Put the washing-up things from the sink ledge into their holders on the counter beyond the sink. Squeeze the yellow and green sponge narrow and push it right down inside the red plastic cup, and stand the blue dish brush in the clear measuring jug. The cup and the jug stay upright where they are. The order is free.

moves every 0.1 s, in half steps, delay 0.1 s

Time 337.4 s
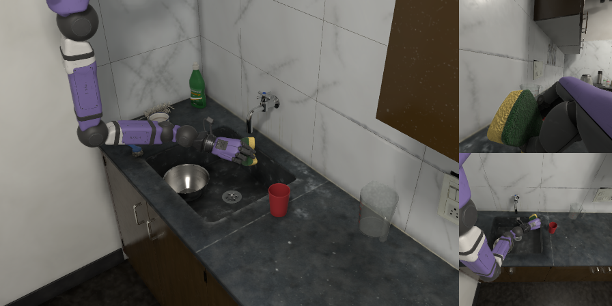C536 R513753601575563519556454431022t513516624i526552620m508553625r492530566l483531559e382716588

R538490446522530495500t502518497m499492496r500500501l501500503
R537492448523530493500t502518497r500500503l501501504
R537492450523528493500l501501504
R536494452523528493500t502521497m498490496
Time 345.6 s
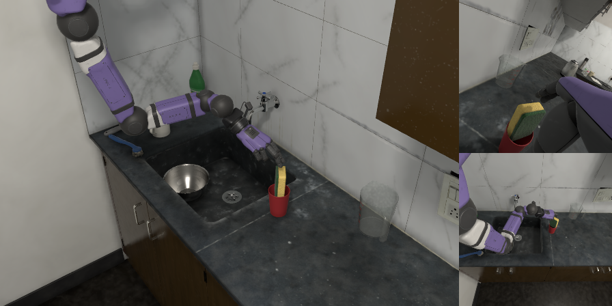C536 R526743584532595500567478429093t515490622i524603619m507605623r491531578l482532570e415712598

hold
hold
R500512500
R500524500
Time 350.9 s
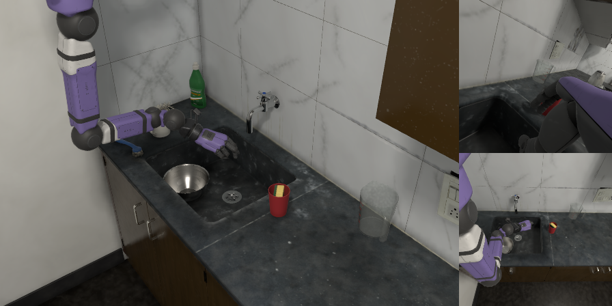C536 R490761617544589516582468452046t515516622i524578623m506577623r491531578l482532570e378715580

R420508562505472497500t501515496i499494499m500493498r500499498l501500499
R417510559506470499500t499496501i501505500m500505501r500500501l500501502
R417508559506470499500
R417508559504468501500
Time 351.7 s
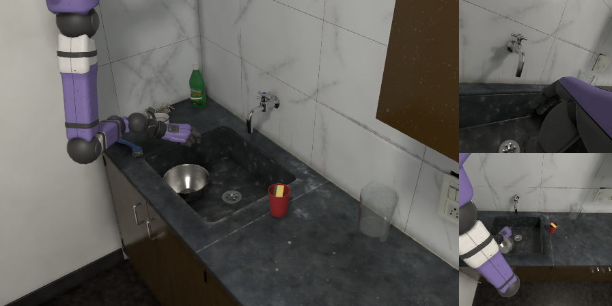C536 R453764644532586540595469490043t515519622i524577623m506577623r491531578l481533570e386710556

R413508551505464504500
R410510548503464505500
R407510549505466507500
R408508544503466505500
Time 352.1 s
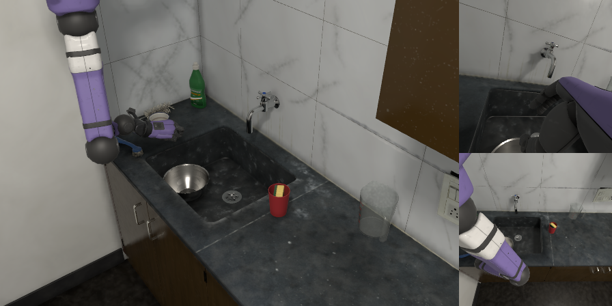C536 R433766655519585549595471514044t515518622i524577623m506577623r491531578l482532570e401708554

R406508540503466505500
R404510536503466505500
R403514532502466504500
R405518526502468504500
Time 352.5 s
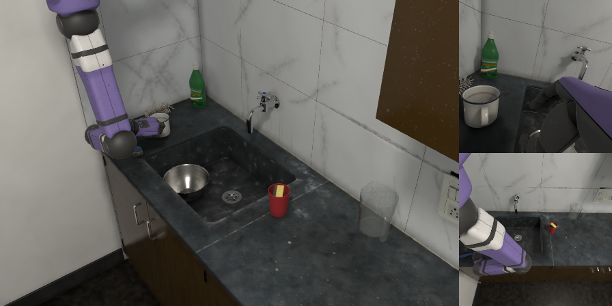C536 R412768664503584554589473537044t515518622i524577623m506577623r491531578l482532570e412708561

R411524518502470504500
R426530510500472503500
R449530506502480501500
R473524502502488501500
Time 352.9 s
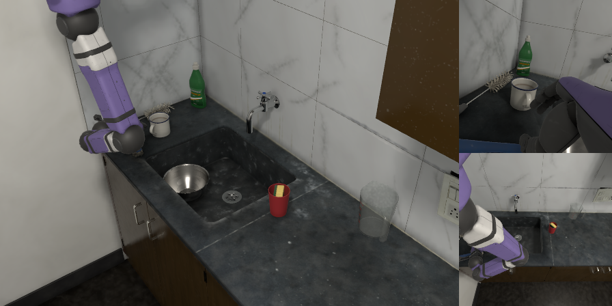C536 R393773669489583554579475555044t515518622i524577623m506577623r491531578l482532570e416710569

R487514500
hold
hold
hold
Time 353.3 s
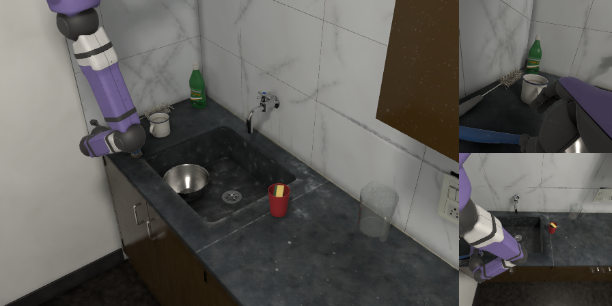C536 R389776669486583554576474559044t515518622i524577623m506577623r491531578l482532570e416710571

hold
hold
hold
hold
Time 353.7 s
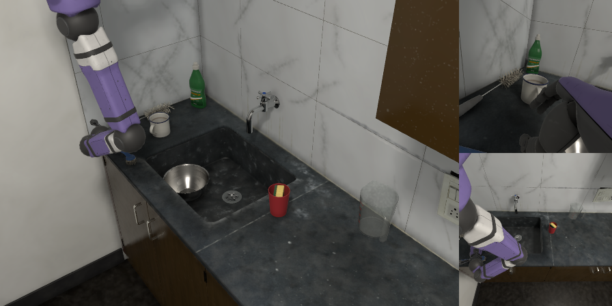C536 R389776669485583554576475559044t515518622i524577623m506577623r491531578l482532570e416710571

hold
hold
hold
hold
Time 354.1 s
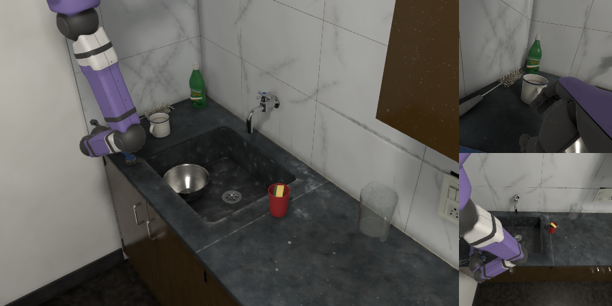C536 R389776669485583554576475559044t515518622i524577623m506577623r491531578l482532570e416710571

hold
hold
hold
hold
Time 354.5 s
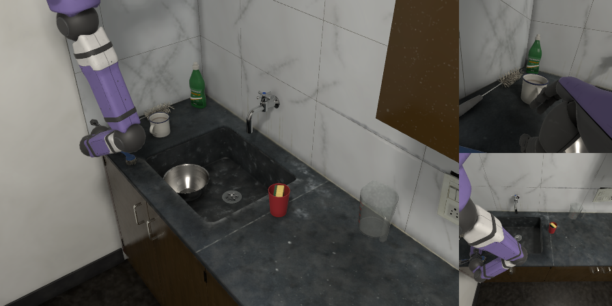C536 R389776669485583554576475559044t515518622i524577623m506577623r491531578l482532570e416710571

R499500489495498503500
R496500476489496507500
R495502465487496510500
R490502461483494512500
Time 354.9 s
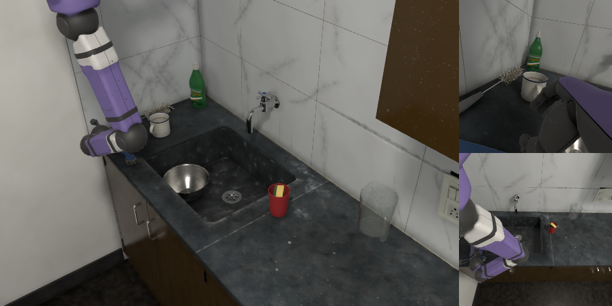C536 R388776666483584551576479561044t515518622i524577623m506577623r491531578l482532570e419709570

R490504461483494512500
R492510465486494512500
R492520481491496508500
R494528495495498503500
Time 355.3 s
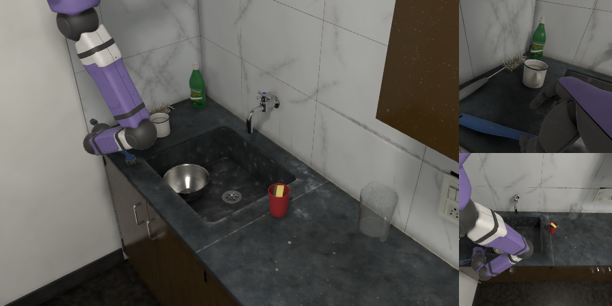C536 R386778658473588540575493566044t515518622i524577623m506577623r491531578l482532570e427705568

R492534504
R493534505
R495528506
R496522505
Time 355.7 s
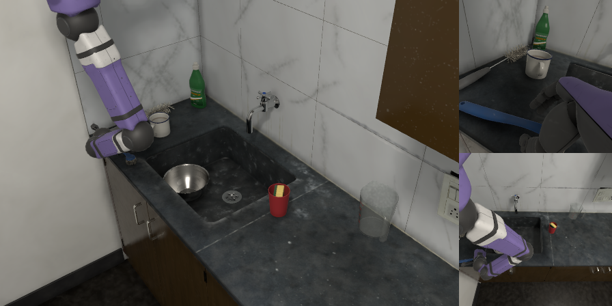C536 R385784658472588538574495567044t515518622i524577623m506577623r491531578l482532570e423706567

R500512503
hold
R500500500
hold
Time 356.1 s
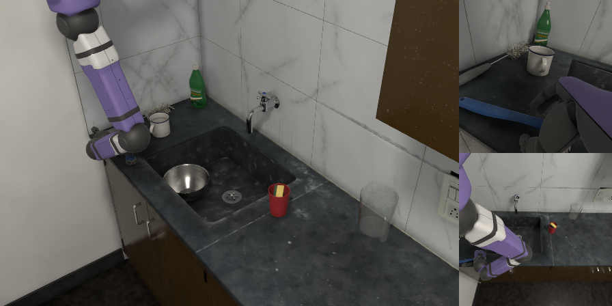C536 R384787658472588538574495567044t515518622i524577623m506577623r491531578l482532570e421707566

Rt500504500i500496500m500495500
Rt500505500i500495500
Rt500505500m500495500
Rt500504500i500496500m500495500
Rt500504500m500495500
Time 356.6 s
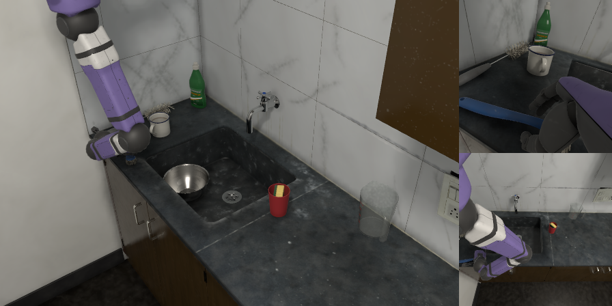C536 R384787658472588538574495567034t515523622i524572623m506572623r491531578l482532570e421707567

Rt500504500i500497500m500495500
Rt500504500i500497500m500495500
Rt500504500i500497500m500495500
Rt500504500i500497500m500495500
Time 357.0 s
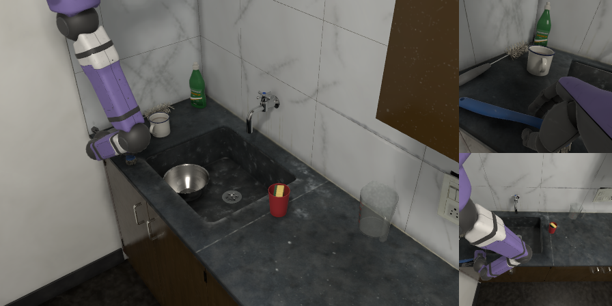C536 R384787658472588538574495567025t515527622i524568623m506566623r491531578l482532570e421707567

Rt500504500i500497500m500495500
Rt500504500i500497500m500495500
Rt500504500i500497500m500495500
Rt500504500i500497500m500494500
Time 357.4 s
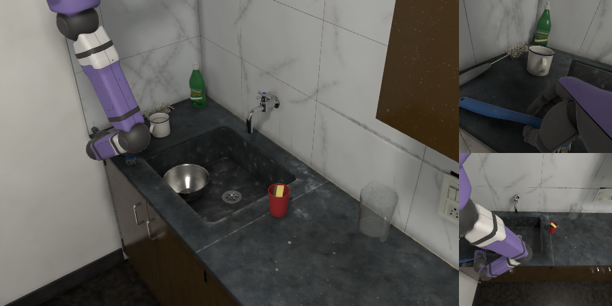C536 R384787658472588538574495567015t515532622i524565623m506559623r491531578l482532570e421707567

Rt499500500i500497500m500499500
Ri500496499m500500499
Rt500500499i500496499
hold
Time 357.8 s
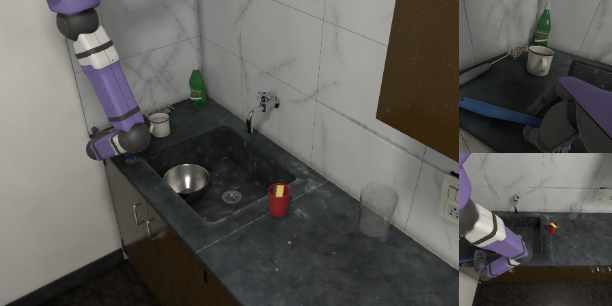C536 R384787658472588538574495567012t515532622i524561622m506558624r491531578l482532570e421707567

Rt501506498i500502500m500497499r500500499
Rt502514496i499499500m500493498r500499497l501499498
Rt502521492i498493498m499490495r500499496l501499496
Rt502521491i498490497m499488494r500499496l502499496
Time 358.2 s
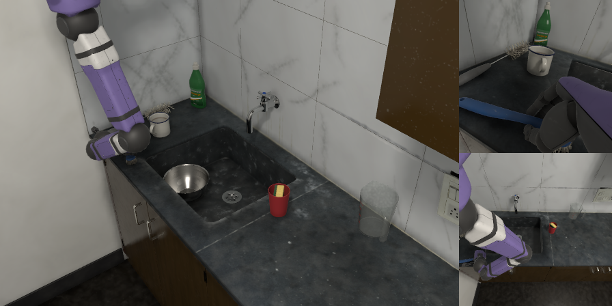C536 R384788658472588538574495567010t515534621i524561622m506557623r491531578l482532570e421707567

Rt502520492i498489497m499488494r500499496l502500496
Rr500499496l502500496
Rm500490495r500499496l501499496
Rt501513495i499493498m500494497r500499496l500499496
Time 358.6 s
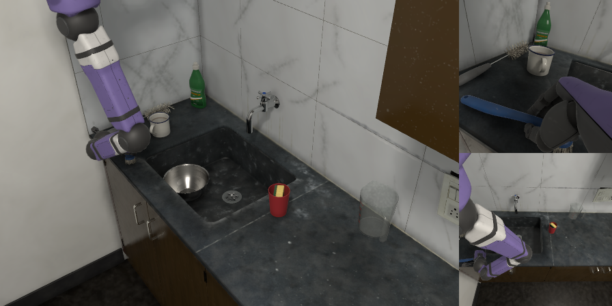C536 R384787658472588538574495567007t515536621i523560622m505555622r491530573l484531564e421707567

R500498500r500499496l500499496
R500488500r500499496
R502474501r500499496l501501498
R506458502t500513495r500500496
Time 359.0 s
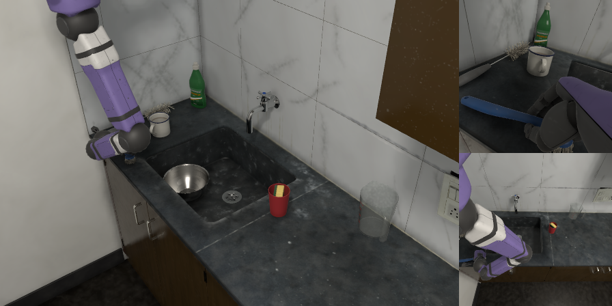C536 R384786658472588538574495567007t515536621i523560622m506555622r492528569l483530559e422707566

R513444503500500497500
R532436505499500492500
R551432507500502487500t501515494i499492498m500493497r500500497
R566430504501504483500t502517493i499491498m500492497
